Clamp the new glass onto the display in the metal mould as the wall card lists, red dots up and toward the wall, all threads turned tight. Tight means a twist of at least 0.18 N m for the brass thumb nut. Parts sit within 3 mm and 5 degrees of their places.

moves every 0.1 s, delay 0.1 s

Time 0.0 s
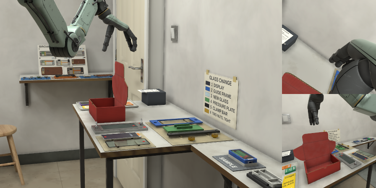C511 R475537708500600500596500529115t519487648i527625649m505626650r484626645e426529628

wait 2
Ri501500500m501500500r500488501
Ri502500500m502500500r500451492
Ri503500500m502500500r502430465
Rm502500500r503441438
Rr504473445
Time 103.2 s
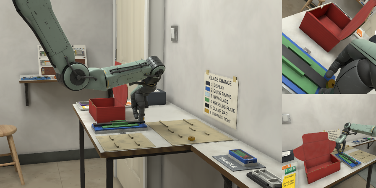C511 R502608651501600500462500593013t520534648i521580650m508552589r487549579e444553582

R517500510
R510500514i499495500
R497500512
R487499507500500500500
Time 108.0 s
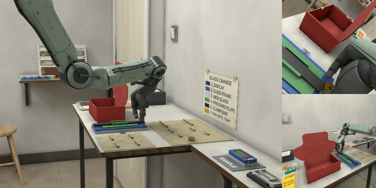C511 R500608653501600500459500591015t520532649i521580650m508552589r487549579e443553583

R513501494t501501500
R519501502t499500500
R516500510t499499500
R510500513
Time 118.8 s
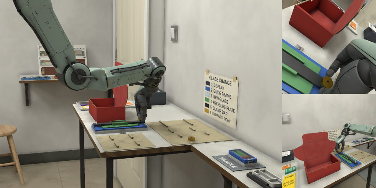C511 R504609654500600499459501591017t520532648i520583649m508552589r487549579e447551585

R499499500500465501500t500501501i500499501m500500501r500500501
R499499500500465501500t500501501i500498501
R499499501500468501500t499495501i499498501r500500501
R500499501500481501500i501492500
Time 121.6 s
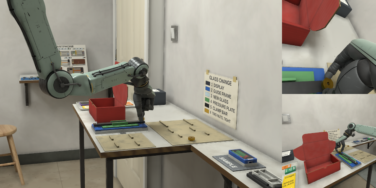C511 R502609654499600500537501593008t519537648i522573650m508554576r487552567e427560575

hold
R504500498499502500500
hold
hold
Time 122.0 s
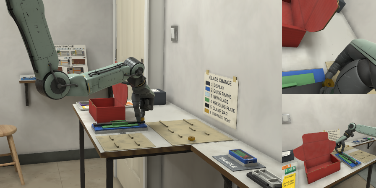C511 R502609654499600499541501591008t518536648i521573649m508554576r487552567e426561575

R505499496500497499500t509519494i502484495
R507499494501491499500t504506499i501494499
R508499495501487499500t499499500i500499500
R507499495500485499500i499500499
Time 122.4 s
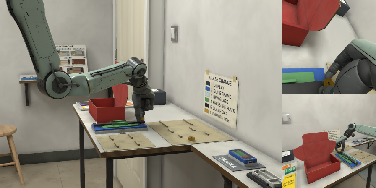C511 R504609654500600500529500596010t522536648i521576650m508554576r487552567e429560576

R503500497499483500500t496499500i500499499
R500500499499483500500t498498500i500498499
R499500500500489500500t499496500i500500499
Rt500493500i499504499m500499503r500498503
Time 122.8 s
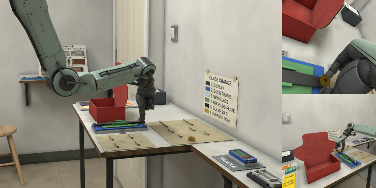C511 R505609653501600500508500600013t518534648i520578650m508554576r487552567e434558578

R498500499t501493500i499507499m500500505r500497507
Ri499508500m500498509r500497508
R500500500i500504501m500499509r500498507
Ri500501501m500499508r500500505
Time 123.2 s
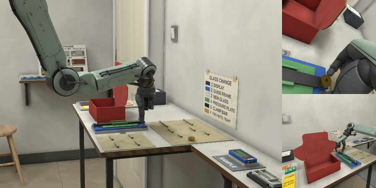C511 R504609653500600500507500600023t519527648i520587650m508552585r487548576e434558578

Rm500500503r500500504
R500501500m500501502
hold
hold
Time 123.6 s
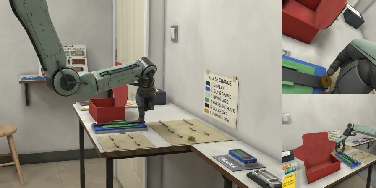C511 R504609653500600500507500600024t519527648i520586650m508553589r487548579e434558578

Rm500500501
hold
R500500501500492500500t500502501i500497500
R500499501499478500500t501505500i501494499m500500499
R500499501499468501500t501500500i500499500m500500501
R500500501500466501500t500500499i499500500m500500501
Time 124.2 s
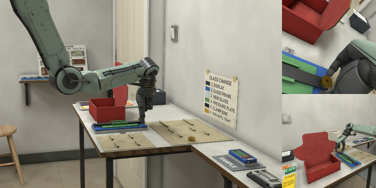C511 R504609653501600499484501599019t520530649i520583650m508552589r487548579e442554582

R500500501500466501500t499499500i499501500
R499499500500466501500t500507499i500494499m500500499r500500499
R499498500500466501500t500500501i500499500m499500500r500500501
R499499501499466500500t500502500i500496500
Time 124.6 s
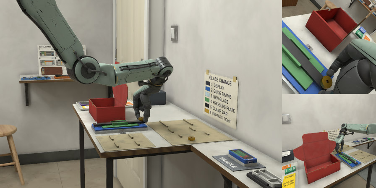C511 R504609654500600500436500577016t520532648i520581649m508552589r487548579e455545591

R499499501499474500500t500503501i501495501r500500501
R499499501500488501500t500508500i501491500
Rt500510500i501489500
R500499499500500500500t500504500i500497500
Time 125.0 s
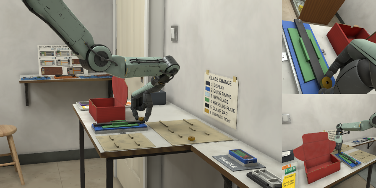C511 R503609654500600500416500554010t520535649i521576650m507552590r487548580e461539596

Rt501509497i501490497m501500498r500500498
Rt502519493i503480492m501500496r500500496
Rt503526490i505473489
Rt503525491m500500496r500500496
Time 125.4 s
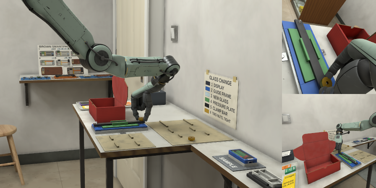C511 R503609654500600499416500554008t519536648i521574650m508552587r487548577e461539596

Rt503526491i505474490m500500496r500500497
Rm500500496r500500497
R500500500500505500500m500500496r500500497
R500500499499515500500
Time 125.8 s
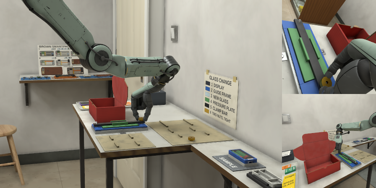C511 R504609654500600500417500555007t520537648i523574650m508552582r487548573e460539595

R500500498499521499500m500500496r500501497
R500500499500522499500
R500500500500523500500t507525491m500501497r500501497
R500500500500523500500
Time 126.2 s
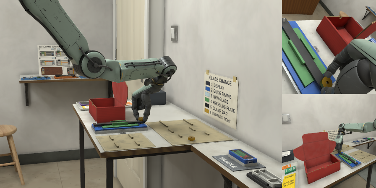C511 R503609654500600499438501578006t515537648i525574650m508552578r487549570e453547589

R500499500500523499500t512526492m500501498r500501498
R501499500500524499500
R501500500500524499500t516526492r500502499
R502500500500524499500t519526492
